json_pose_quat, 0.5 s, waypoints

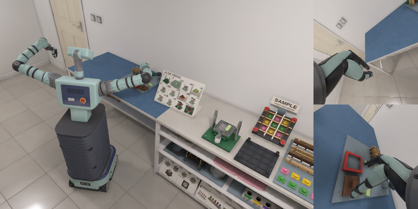R 491 -410 136, -1 1 -100, 90 44 0, 81, tips 13 -9 104, 20 84 106, 6 88 105. L 454 398 314, 0 0 -100, -100 9 0, 1, tips 13 -29 104, 13 -49 105, 6 -37 62. Base. Camera -1328 -776 1240, 79 9 -61, 13 -99 3
{"right": {"position": [0.491, -0.410, 0.136], "rotation": [0.004, -0.528, -0.849, 0.000], "gripper": 0.081, "thumb": [0.013, -0.009, 0.104], "index": [0.020, 0.084, 0.106], "middle": [0.006, 0.088, 0.105]}, "left": {"position": [0.454, 0.398, 0.314], "rotation": [0.000, -0.675, 0.738, 0.001], "gripper": 0.001, "thumb": [0.013, -0.029, 0.104], "index": [0.013, -0.049, 0.105], "middle": [0.006, -0.037, 0.062]}, "base": [0.000, 0.000, 0.000]}

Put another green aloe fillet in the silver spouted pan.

{"right": {"position": [0.564, -0.473, 0.074], "rotation": [-0.001, -0.424, -0.906, 0.002], "index": [0.020, 0.087, 0.105]}, "left": {"position": [0.454, 0.399, 0.314], "rotation": [0.000, -0.675, 0.738, 0.000]}, "base": [0.000, 0.000, 0.001]}
